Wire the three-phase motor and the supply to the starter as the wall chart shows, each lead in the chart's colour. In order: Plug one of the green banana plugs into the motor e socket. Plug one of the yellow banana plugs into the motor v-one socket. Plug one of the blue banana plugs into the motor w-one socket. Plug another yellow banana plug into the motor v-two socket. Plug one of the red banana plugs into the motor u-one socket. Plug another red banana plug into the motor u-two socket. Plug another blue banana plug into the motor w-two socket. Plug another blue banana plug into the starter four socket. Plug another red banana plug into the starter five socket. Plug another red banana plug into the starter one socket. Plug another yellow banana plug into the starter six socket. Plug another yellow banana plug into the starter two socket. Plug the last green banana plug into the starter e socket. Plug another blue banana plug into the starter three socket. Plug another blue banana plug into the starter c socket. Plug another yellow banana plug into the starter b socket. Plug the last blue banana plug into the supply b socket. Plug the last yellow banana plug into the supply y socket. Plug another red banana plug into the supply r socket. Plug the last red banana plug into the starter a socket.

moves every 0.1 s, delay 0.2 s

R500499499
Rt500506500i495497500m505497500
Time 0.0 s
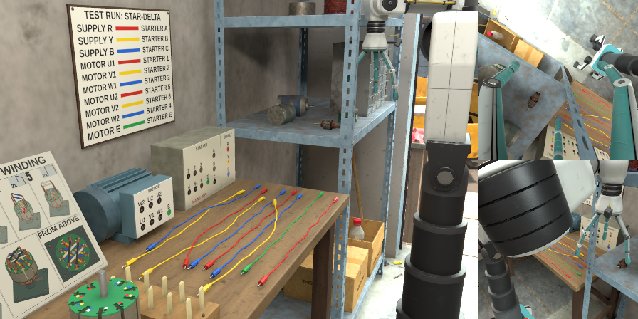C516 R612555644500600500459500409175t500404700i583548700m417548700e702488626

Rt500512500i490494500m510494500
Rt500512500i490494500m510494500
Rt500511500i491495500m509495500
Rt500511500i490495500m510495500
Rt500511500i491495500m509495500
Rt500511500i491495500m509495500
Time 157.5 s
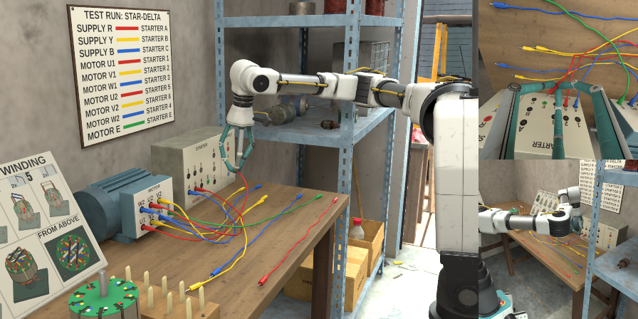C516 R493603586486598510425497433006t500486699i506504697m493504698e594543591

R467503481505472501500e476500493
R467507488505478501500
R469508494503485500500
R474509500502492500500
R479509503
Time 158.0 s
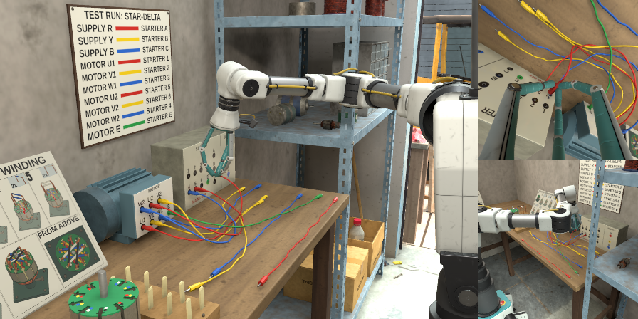C516 R479603577480597511461502408006t500486699i506504697m494504698e584543588

R487506503
hold
R499499500
hold
hold
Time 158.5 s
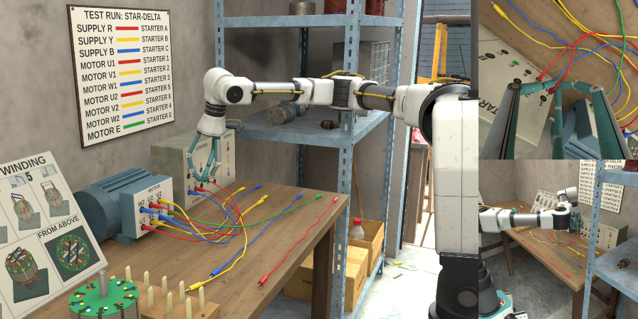C516 R471607578479597511468504405006t500486699i506504697m494504698e577545585

R497500501
R494500504501499500500
R493500504
R494499503
R495498501
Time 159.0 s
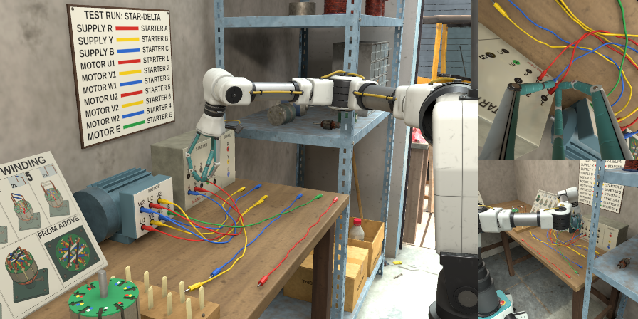C516 R470607579479597511468504405006t500486699i506504697m494504698e576545585

R496497501500500500500
R496496501
R496495501
R495494501t501519493i494488495
R495495502t501520492i491486494m504488496
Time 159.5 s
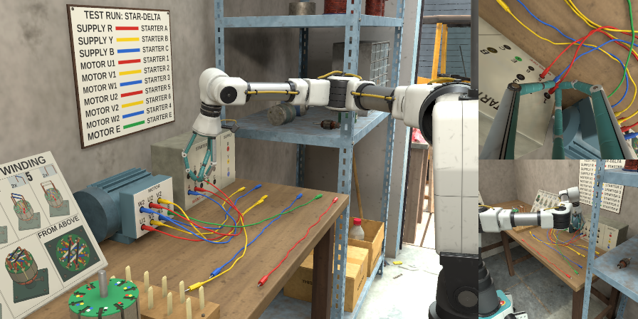C516 R467607580479597511469504405006t500486699i506504697m494504698e574545584

Rt501522491i489484492m506486495
Rt501522492i488484493m506485495
Rt501521492
Rt501521492m505485495
hold
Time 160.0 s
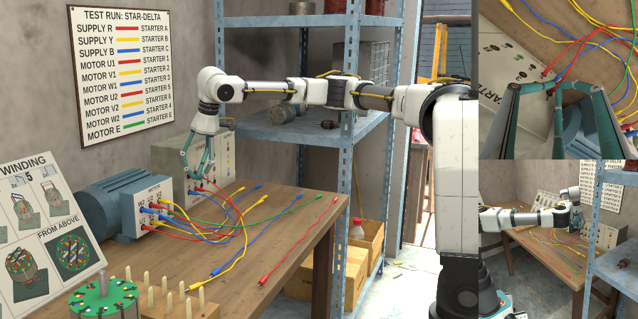C516 R466606581479597511469504405006t500486698i506504697m495504698e572544583

hold
R499498499t500511496i494491496m502493498
R500498498t500501500i500500501m500500501
R502499498502500504500t500499500i501500500m499500500
R503500498503501507500t500499500i501501500m498500500
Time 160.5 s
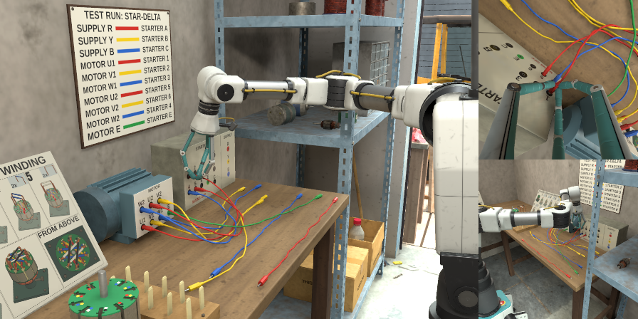C516 R466606581479597511469504405006t500486698i507504697m495504698e572544583

R504502498504501509500t500499499i501500499m497501499
R504501498504502509500t500499500i501500500
R503501498503501507500t500499500i501500500
Ri501500500
Rt500501500
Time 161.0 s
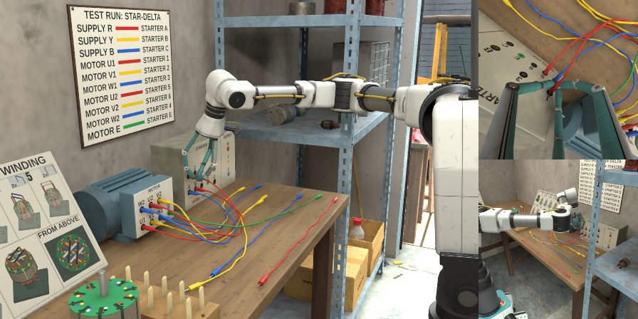C516 R466607581470594516467505406012t500483699i508505697m492506698e578546585

Rt500501501i502501502m498500502
Rt500503501i501500502m500499502
Rt500504501i499499502
Rt500505500i497498501m504497500
Rt500500499i496497500m499500500
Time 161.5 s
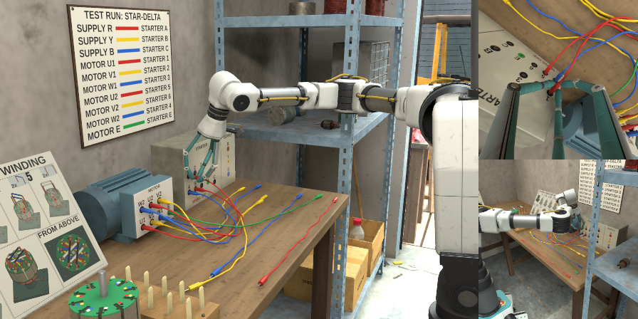C516 R467607581468593516466505406013t500484700i510506699m490506700e580547586

Rt500507498i493495497m508495497
Rt500518493i481488490m520488490
Rt500527489i471483483m531481483
Rt500529487i470481482m528480483
Rt500527488m525479485
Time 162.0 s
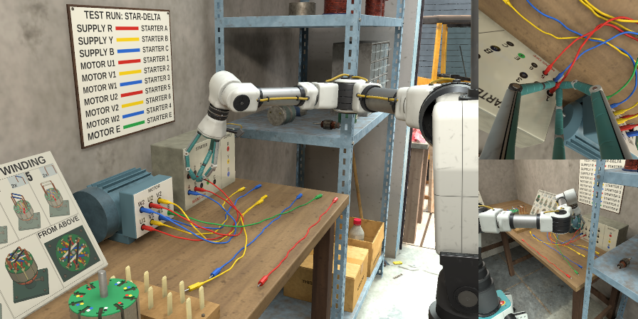C516 R467607581468593516466505406006t500487699i506505699m496505698e580547586

Rt500520493i480485489m516484491
Rt500518494i481485490m515484492
Rt500519493m515483491
hold
Rt500523491i477483487m519481489
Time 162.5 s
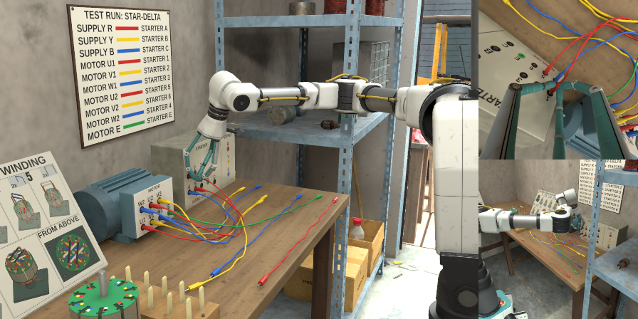C516 R467607581468593516466505406005t500487699i506505699m496505698e580547586

R499498499t500525490i474481485m522479487
R498498499t500526489i474480484
R496498500m521478487
R494498501t500530487i469478481m525476484
R493498502t500533485i465475477m528474481
R492498502t500537482i461473473m531472477
R492497503t500536483m530472478
R491497503
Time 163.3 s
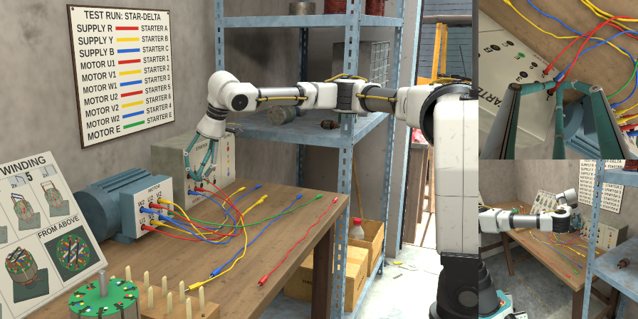C516 R466607581468593516466505406004t500487699i507504698m498504697e579547586

Rm529471479
hold
R495498501
hold
Rm528471479
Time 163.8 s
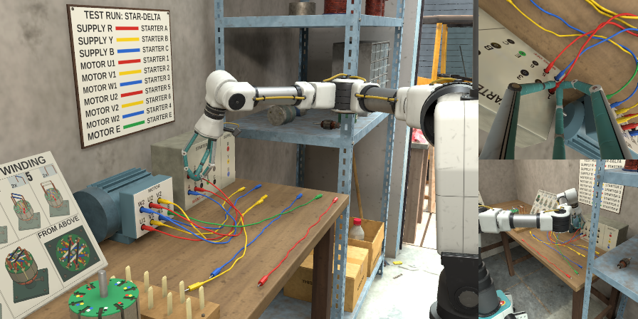C516 R465607582469594516466505406004t500487698i507504698m498504697e577547585

hold
Rt501536483m527470479
Rt500528489i470479482m521477486
R498499500t500510497i489492495m507492496
R500499498t500499500i501500500m500501500e502498501
R501499498t500499500i501500500m499501500
Rt500499500i501501500m499500500
Rt500499500i501501500m498500500
Rt500496500i505503500m493502501
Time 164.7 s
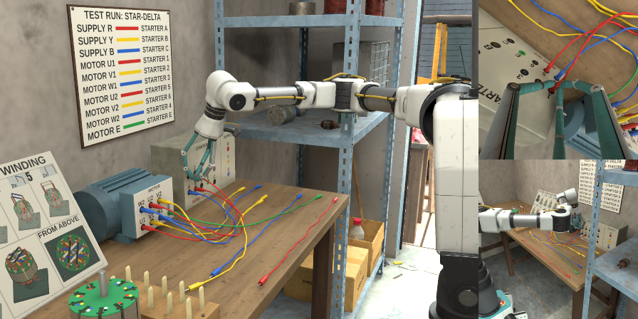C516 R465607581468593517466505406009t500484699i509505699m497506697e578546585

Rt500494500i507503500m487504501
Rm490503501
Rt500499500m494502501
Rt500503500m496500501
R501499499m496500501
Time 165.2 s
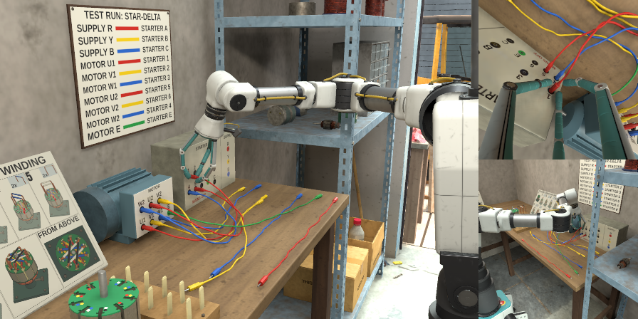C516 R465607581468593516467505406025t500478699i516509699m486510698e579546586

Rm496500501
Rm495500502
hold
Rm496499501
hold
R504494499t500499500i501501500m495499500
R511485497m495498500
R521477498498506499500m495498500
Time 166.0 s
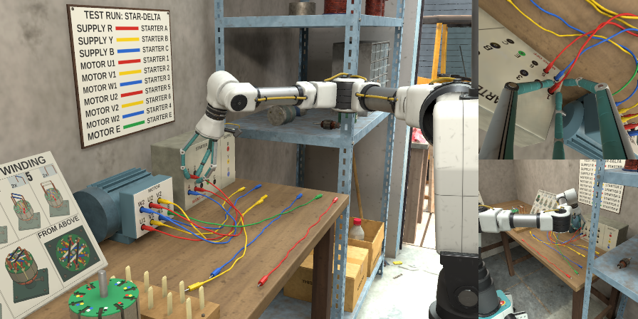C516 R465607581468593516467505406025t500481699i516509699m484511700e579546586

R532473500495515498500
R538478505491525498500m502501500
R540484510489532497500m504501500
R539491513489535496500e519494506
R537496515489537495500
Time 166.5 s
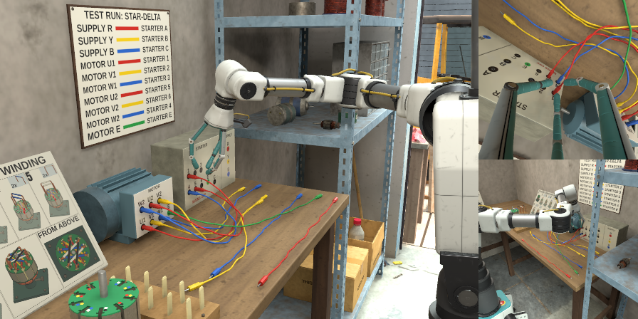C516 R474599582471594516453501412029t500480699i517510699m479509700e585544588

R535500517490537495500
R534503517491538495500
R534506518493538495500
R534509518494538494500
R533512518495538494500
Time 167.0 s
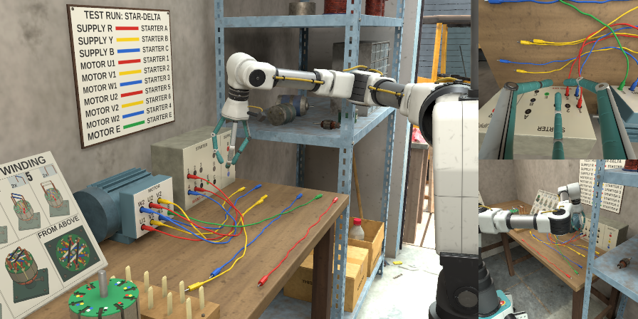C516 R491598589485598513414493449027t500480699i517510699m483510700e592542591

R532515519496538495500e511503502
R531519518497538495500e513504502
R531523518498536496500e514505503
R527527515499531497500
R521529512500524498500
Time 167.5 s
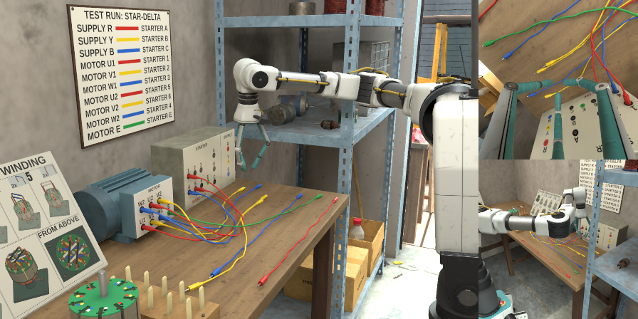C516 R506604598499600510400499504027t500480699i517510699m483510700e598544592

R515528508501516499500
R510527504
R506522502
R503513500
hold
